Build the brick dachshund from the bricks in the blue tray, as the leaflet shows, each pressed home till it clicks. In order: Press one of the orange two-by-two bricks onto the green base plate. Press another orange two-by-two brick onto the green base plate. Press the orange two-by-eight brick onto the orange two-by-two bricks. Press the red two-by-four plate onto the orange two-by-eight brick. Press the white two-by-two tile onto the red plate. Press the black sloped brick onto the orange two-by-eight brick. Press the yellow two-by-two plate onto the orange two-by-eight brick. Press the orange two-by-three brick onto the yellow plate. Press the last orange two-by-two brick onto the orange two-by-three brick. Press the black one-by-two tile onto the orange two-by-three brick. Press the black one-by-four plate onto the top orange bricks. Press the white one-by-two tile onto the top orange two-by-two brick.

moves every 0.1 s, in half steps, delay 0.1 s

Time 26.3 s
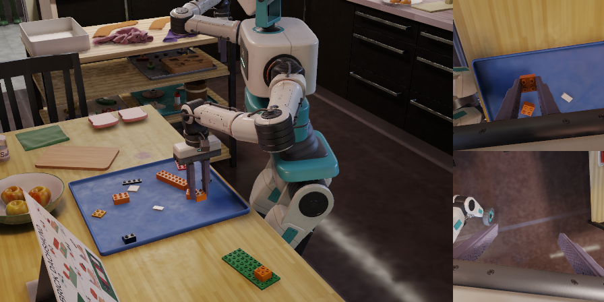C528 R486684811500600500491500600128e451628746 L471717577500600501412500453030e525638526

L512502393498490501500
L523502397499488498500
L535502398499488498500
Re499500498 L547500403498488501500e591506512
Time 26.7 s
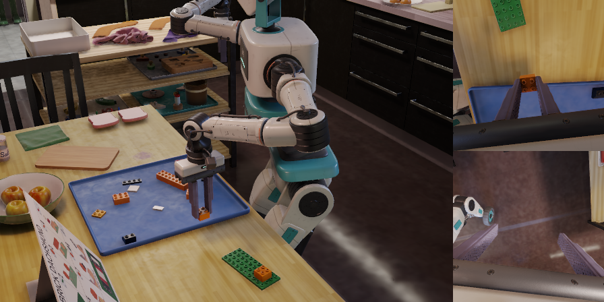C528 R486684811500600500491500600128e451628746 L475718557500600501416501446030e540638526

L558502410498488501500
L568506419497490500500
L573514428499490498500
L567532443499492498500
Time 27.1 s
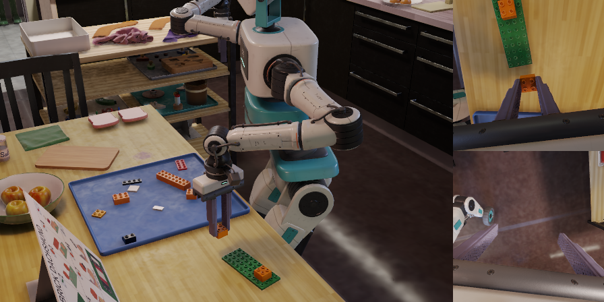C528 R486684811500600500491500600128e451628746 L489719538500600500420500439030e560639530

L556548461e544502521
L530544480500498500500
L509532495
L502516499
